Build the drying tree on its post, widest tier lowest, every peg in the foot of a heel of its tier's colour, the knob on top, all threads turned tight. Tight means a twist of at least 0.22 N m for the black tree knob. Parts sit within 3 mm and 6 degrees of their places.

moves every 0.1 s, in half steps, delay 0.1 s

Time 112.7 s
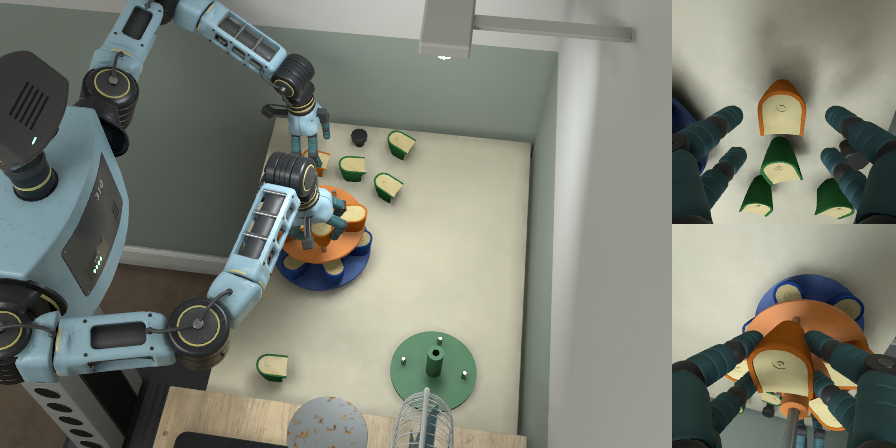C558 R480835462517597516402519490028t519478629i519522630m481527631r481474631e437788384 L473866532513599497521500598060t519538631i519462631m481461631r481539631e401780560

hold
hold
hold
hold
R498514498500502502500 L498512498
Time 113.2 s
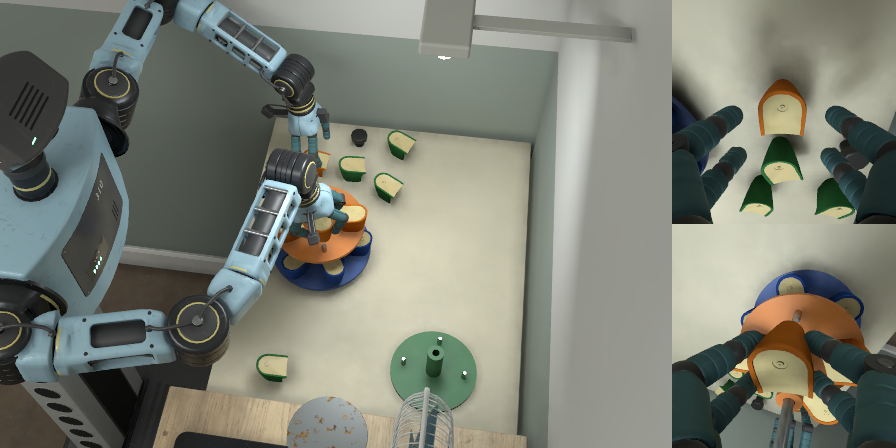C558 R480834462517597516403519486028t519478629i519522630m481527631r481474631e437787384 L473866532513599497521500598060t519538631i519462631m481461631r481539631e401780560

R498528498 L498526498
R498542498500504504500 L498544496
R498548498 L498552496500500498500
R496544498 L498550498
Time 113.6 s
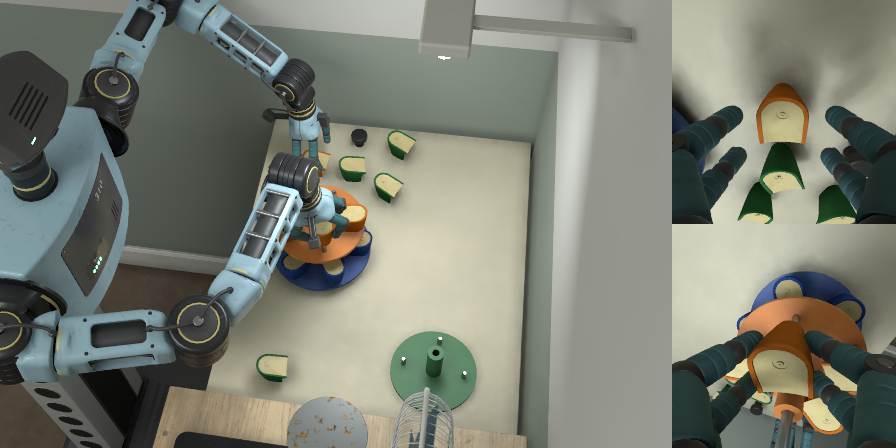C558 R480838462516597516402518488028t519478629i519522630m481527631r481474631e437789385 L474870532513599497521500598060t519538631i519462631m481461631r481539631e402781559

R496536496 L496542498
R496532498 L496526498
R496532498
R498536498
